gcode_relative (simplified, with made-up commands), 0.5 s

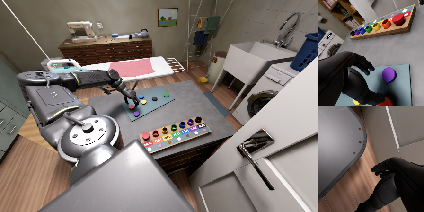R 41 -260 356, -48 -8 -87, 87 -2 -48, 81, tips 13 -10 103, 18 89 104, 3 90 105, -11 90 102, -24 88 86. L 295 540 864, 0 -1 -100, -53 85 -1, 48, tips 12 -9 105, 20 -70 105, 5 -69 105, -8 -34 55, -18 -33 49. Base. Head 48 47. Camera 104 61 1362, 46 51 -73, 74 -67 0

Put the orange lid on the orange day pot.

T2 G91 G1 X5.8 Y25.2 Z-28.1 A0.3 B0.2 C6.6 S48.6
